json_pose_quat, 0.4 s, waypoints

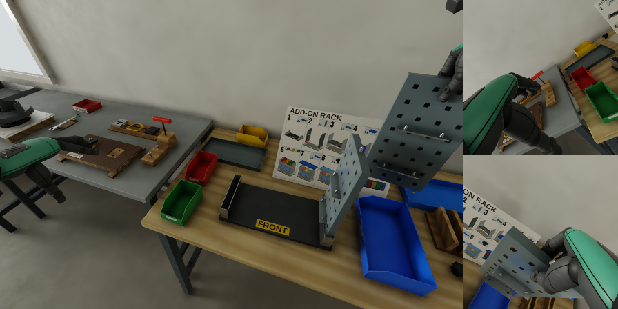R 535 -473 450, -2 -2 -100, 91 -42 -1, 11, tips 15 33 124, 20 60 126, 4 59 125, -13 57 122, -28 56 110. L 420 343 314, 36 -11 -93, -88 29 -38, 96, tips 15 12 123, 21 -106 124, 4 -106 125, -13 -107 122, -28 -104 102. Base. Head 0 38. Camera 98 -1 633, 77 0 -64, 0 -100 0
{"right": {"position": [0.535, -0.473, 0.450], "rotation": [0.002, 0.842, 0.539, -0.012], "gripper": 0.011, "thumb": [0.015, 0.033, 0.124], "index": [0.020, 0.060, 0.126], "middle": [0.004, 0.059, 0.125], "ring": [-0.013, 0.057, 0.122], "little": [-0.028, 0.056, 0.110]}, "left": {"position": [0.420, 0.343, 0.314], "rotation": [0.116, -0.577, 0.793, -0.155], "gripper": 0.096, "thumb": [0.015, 0.012, 0.123], "index": [0.021, -0.106, 0.124], "middle": [0.004, -0.106, 0.125], "ring": [-0.013, -0.107, 0.122], "little": [-0.028, -0.104, 0.102]}, "base": [0.000, 0.000, 0.000], "head": [0.000, 0.661]}

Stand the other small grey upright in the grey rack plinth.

{"right": {"position": [0.621, -0.399, 0.472], "rotation": [0.009, 0.689, 0.724, -0.012], "gripper": 0.001, "thumb": [0.016, 0.073, 0.103], "index": [0.020, 0.033, 0.112], "middle": [0.004, 0.047, 0.119], "ring": [-0.012, 0.051, 0.119]}, "left": {"position": [0.421, 0.343, 0.314], "rotation": [0.115, -0.577, 0.793, -0.155]}, "head": [-0.002, 0.662]}
